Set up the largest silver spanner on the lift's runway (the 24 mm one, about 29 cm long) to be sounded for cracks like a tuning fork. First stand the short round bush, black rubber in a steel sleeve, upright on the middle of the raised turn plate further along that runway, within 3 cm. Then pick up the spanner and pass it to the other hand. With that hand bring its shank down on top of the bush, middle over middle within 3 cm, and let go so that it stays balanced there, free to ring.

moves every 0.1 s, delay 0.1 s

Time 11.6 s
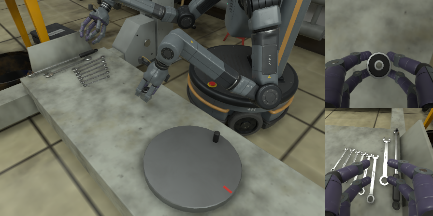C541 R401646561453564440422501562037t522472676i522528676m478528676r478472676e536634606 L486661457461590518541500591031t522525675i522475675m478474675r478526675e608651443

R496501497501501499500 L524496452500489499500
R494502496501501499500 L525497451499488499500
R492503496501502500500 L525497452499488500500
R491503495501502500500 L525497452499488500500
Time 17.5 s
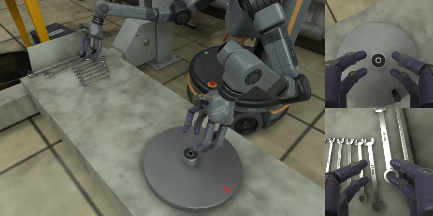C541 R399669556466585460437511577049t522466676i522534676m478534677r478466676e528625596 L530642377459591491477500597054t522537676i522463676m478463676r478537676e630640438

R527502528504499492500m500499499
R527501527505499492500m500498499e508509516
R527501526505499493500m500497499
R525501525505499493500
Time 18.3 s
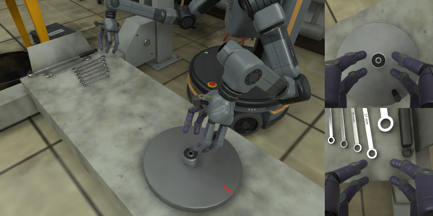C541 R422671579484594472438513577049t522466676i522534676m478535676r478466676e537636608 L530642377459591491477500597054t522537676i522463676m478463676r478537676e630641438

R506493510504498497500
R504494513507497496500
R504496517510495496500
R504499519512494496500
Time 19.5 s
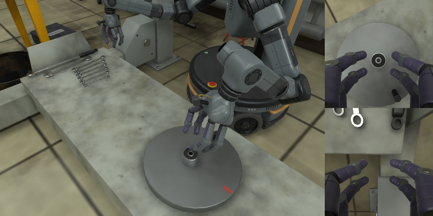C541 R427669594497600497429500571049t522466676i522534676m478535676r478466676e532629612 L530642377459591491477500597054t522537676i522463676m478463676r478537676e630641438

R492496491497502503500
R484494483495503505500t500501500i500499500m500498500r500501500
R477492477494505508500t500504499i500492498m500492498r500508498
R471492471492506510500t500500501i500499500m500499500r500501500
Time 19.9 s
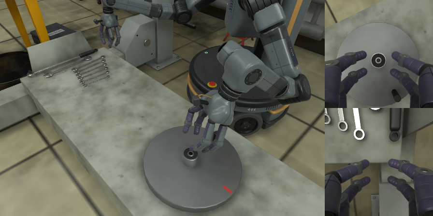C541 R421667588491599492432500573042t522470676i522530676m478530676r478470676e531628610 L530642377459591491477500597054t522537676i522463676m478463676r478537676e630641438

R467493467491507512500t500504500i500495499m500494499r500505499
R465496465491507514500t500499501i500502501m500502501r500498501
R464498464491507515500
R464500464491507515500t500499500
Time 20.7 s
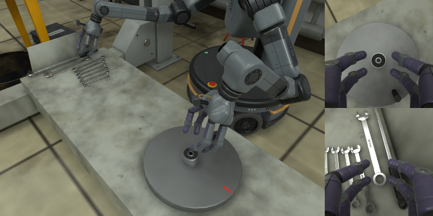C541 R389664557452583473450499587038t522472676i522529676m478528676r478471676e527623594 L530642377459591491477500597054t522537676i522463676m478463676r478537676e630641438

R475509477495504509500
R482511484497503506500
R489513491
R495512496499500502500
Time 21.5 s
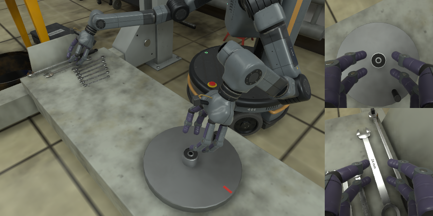C541 R378671547441575470455500589038t522472676i522529676m478527676r478471676e523615585 L530642377459591491477500597054t522537676i522463676m478463676r478537676e630641438

Rm500503500
hold
Rm500504500
Rt500504500i500496500m500502501r500504500
Rt500512500i500488500r500512500
Ri500488500
Rt500502499i500495498m500493499r500505498
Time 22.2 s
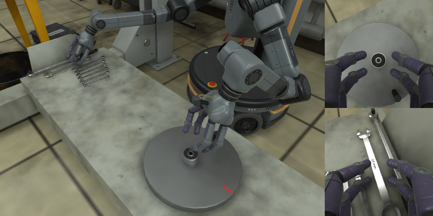C541 R378671546441575470455500589023t522480676i522522676m478527676r478477676e523616585 L530642377459591491477500597054t522537676i522463676m478463676r478537676e630641438

Rt500505496i500488494m500481494r500514493
Rt500512492i500480488m500471488r500525487
Rt500514493i500479489m500470487r500528487
Rt500506497i500491496m500477491r500522491
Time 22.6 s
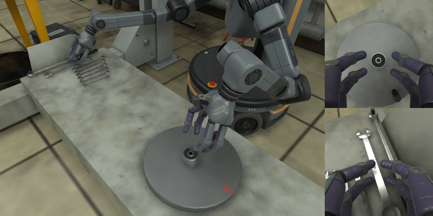C541 R378671547441575470455500589002t522487672i522508670m478521674r478480674e523615585 L530642377459591491477500597054t522537676i522463676m478463676r478537676e630641438

Rt500501500i500498500m500482493r500518493
Rt500495502i500507503m500491497r500510497
Rt500489504i500515506m500499500r500501500
Rt500489504i500517506m500503501r500497501
Rt500501500i500501500m500492497r500508497
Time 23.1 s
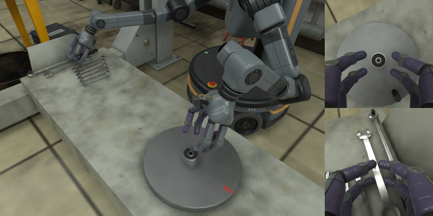C541 R378671547441575470454499589008t522484673i522511671m478520674r478480674e523615585 L530642377459591491477500597054t522537676i522463676m478463676r478537676e630641438

Rt500513495i500482492m500480492r500520492
Rt500517492i500475488m500475488r500526488
Rt500511495i500483492m500475489
Rt500504499i500495498m500478491r500523491
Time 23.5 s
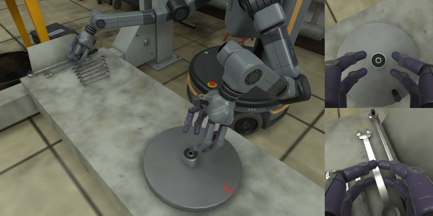C541 R378671547441575470454499589000t522490670i522504668m478520674r478480674e523615585 L530642377459591491477500597054t522537676i522463676m478463676r478537676e630641438

Rt500497501i500504502m500487495r500514495
Rt500490503i500512505m500496499r500505499
Rt500486504i500518506m500503501r500497501
Rt500497501i500504501m500492497r500509497
Rt500511495i500486493m500480492r500520491
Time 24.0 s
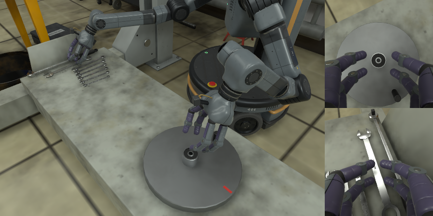C541 R378671547441575470454499589020t522479674i522518673m478520674r478480674e523615586 L530642377459591491477500597054t522537676i522463676m478463676r478537676e630641438

Rt500518493i500477489m500475489r500526488
Ri500483492
Rt500503499i500495499m500478491r500523491
Rt500496502i500504503m500487496r500514495
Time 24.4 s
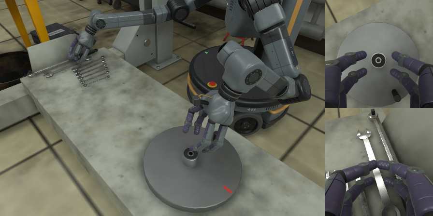C541 R378671547441575470454499589000t522490670i522505668m478520674r478480674e523615585 L530642377459591491477500597054t522537676i522463676m478463676r478537676e630641438

Rt500490504i500512505m500496499r500505499
Rt500487504i500518506m500503501r500497501
Rt500498500i500504501m500492497r500509497
Rt500511495i500485493m500480492r500520491
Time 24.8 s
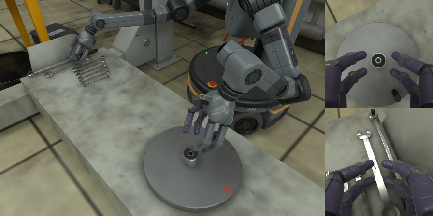C541 R378671547441575470454499589020t522479674i522518673m478520674r478480674e523615586 L530642377459591491477500597054t522537676i522463676m478463676r478537676e630641438

Rt500517493i500477489m500475489r500526488
Ri500483492
Rt500503499i500495498m500478491r500523490
Rt500497502i500504503m500487496r500514495
Rt500490504i500513506m500496499r500505499
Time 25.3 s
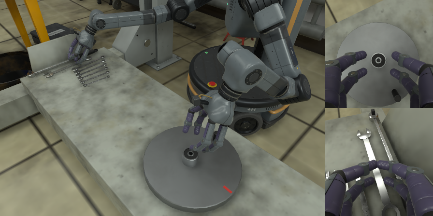C541 R378671547441575470454499589000t522490670i522505668m478520674r478480674e523615585 L530642377459591491477500597054t522537676i522463676m478463676r478537676e630641438

Rt500487505i500519507m500503501r500497501
Rt500497501i500504501m500492497r500509497
Rt500511495i500485493m500480492r500520491
Rt500517492i500476488m500475489r500526488
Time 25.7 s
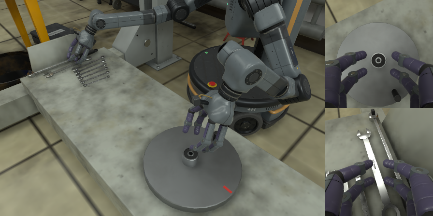C541 R378671547441575470454499589017t522481674i522516673m478520674r478480674e523615585 L530642377459591491477500597054t522537676i522463676m478463676r478537676e630641438

Rt500513495i500482492
Rt500506498i500492496
Rt500499500i500500501m500483493r500518492
Rt500493502i500508503m500491497r500509496
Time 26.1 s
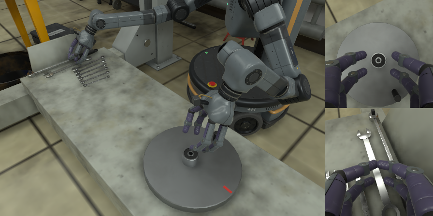C541 R378671547441575470454499589000t522490670i522505668m478520674r478480674e523615585 L530642377459591491477500597054t522537676i522463676m478463676r478537676e630641438

Rt500487504i500517506m500501500r500500501
Rt500491504i500513505m500498500r500502500
Rt500505499i500495498m500486495r500515495
Rt500517493i500477489m500475489r500526488
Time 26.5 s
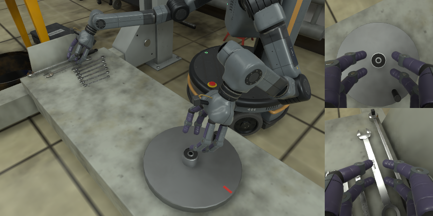C541 R378671547441575470454499589020t522479674i522518673m478520674r478480674e523615586 L530642377459591491477500597054t522537676i522463676m478463676r478537676e630641438

hold
Ri500488495
Rt500500501i500500501m500482493r500518492
Rt500493503i500509504m500491497r500509497
R501504501500500499500t500488504i500517506m500501500r500499500
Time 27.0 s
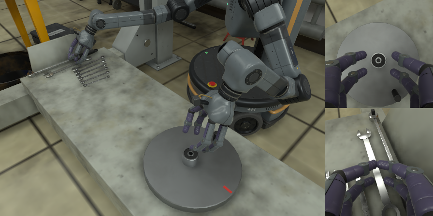C541 R378671547441575470454499589000t522488671i522506669m478520674r478480674e523615586 L530642377459591491477500597054t522537676i522463676m478463676r478537676e630641438

R501503502500499499500t500491502i500513504m500498499r500502499
R503499502500496499500t500505498i500494498m500486495r500515495
R505495503500493499500t500517493i500477489m500475489r500526488
R505492503500490499500i500479490
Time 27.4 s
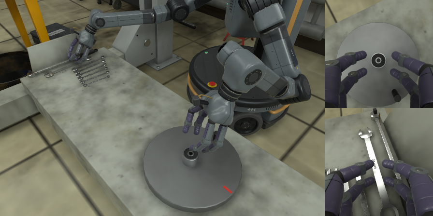C541 R379670547443576468450500587009t522484672i522512671m478520674r478481674e523615586 L530642377459591491477500597054t522537676i522463676m478463676r478537676e630641438

R504490503500489499500t500508497i500488495
R503492503500491499500t500500501i500499500m500483493r500517493
R503495502500494499500t500493503i500508504m500493497r500508497
Rt500487504i500517506m500502500r500499500
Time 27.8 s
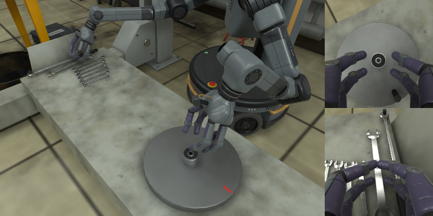C541 R381668548449576460439500579000t522489671i522505669m478519674r478481674e522614589 L530642377459591491477500597054t522537676i522463676m478463676r478537676e630641438

R501498501500499500500t500491503i500513505m500499500r500501500
Rt500509498i500491497m500485495r500516495
Rt500521492i500473488m500473488r500527488
Rt500499502i500502503m500502503r500498503
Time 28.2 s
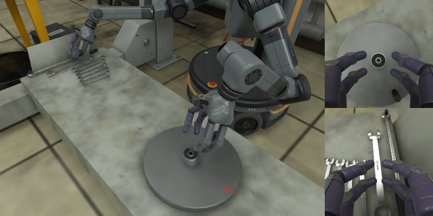C541 R382667548450577460437500578000t522490671i522506669m478508670r478493670e522614590 L530642377459591491477500597054t522537676i522463676m478463676r478537676e630641438

Rt500492504i500510506m500508505r500492505
Rt500494503i500508504m500506503r500494503
Rt500493502i500511502m500510502r500489502
Rt500488501i500515501m500514501r500485501
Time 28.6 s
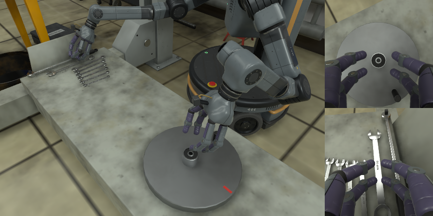C541 R381667548450577460437500578012t522483675i522514675m478515674r478486674e522614590 L530642377459591491477500597054t522537676i522463676m478463676r478537676e630641438

Ri500513501m500513502r500487501
hold
hold
Rm500501500
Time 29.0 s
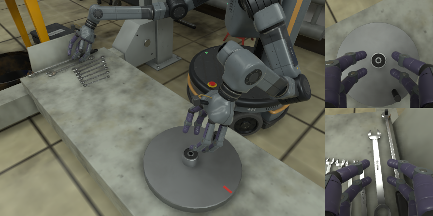C541 R381667548450577460437500578038t522471676i522529676m478529676r478472676e522614590 L530642377459591491477500597054t522537676i522463676m478463676r478537676e630641438

hold
R499501499500501500500
R498503498
R498506498500501501500
R498508498499502501500
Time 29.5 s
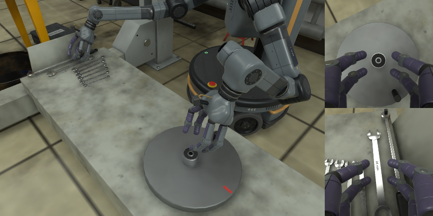C541 R381668548449576460438500578039t522471676i522529676m478529676r478472676e521613589 L530642377459591491477500597054t522537676i522463676m478463676r478537676e630641438

R498509498499502501500
R498508498
R499506499500501500500
R500505501
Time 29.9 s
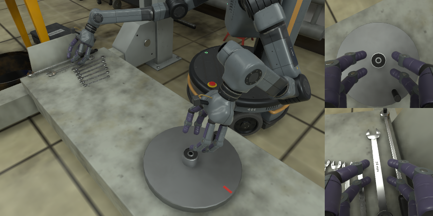C541 R380671547447575461440500580039t522471676i522529676m478527676r478472676e521613588 L530642377459591491477500597054t522537676i522463676m478463676r478537676e630641438

R500505501
Rm500503501
hold
Rt500504500i500496500m500498501r500504500
Ri500495500m500497501
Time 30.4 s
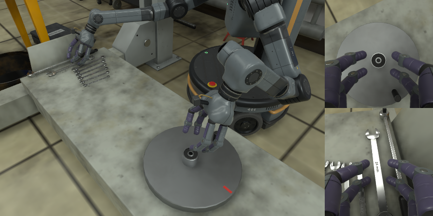C541 R380671547447576461440499580039t522471676i522529676m478526675r478472676e521612587 L530642377459591491477500597054t522537676i522463676m478463676r478537676e630641438

Rt500504500i500495500m500496500r500504500
Rt500504500i500495500m500500499r500504500
R501504501t500504500i500495500m500501500r500504500
Rt500504500i500495500m500501500r500504500
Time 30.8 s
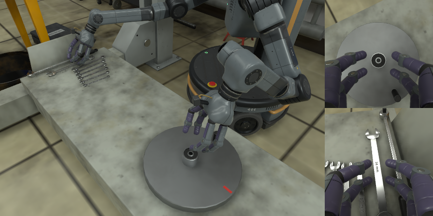C541 R380671547447575461440500580028t522477676i522523676m478524676r478475676e521612587 L530642377459591491477500597054t522537676i522463676m478463676r478537676e630641438

Rt500504500i500495500r500504500
Rt500504500i500495500r500504500
Rt500504500i500495500r500499500
Rt500504500i500495500r500499500
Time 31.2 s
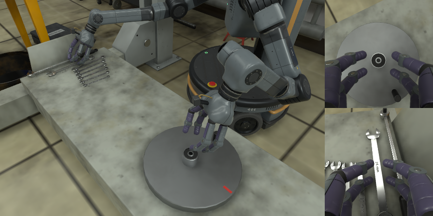C541 R380671546447575461440500580016t522482676i522517676m478525676r478477676e521612587 L530642377459591491477500597054t522537676i522463676m478463676r478537676e630641438

Rt500504500i500495500
Rt500504500i500495500
Rt500504500i500495500
Rt500504500i500495500
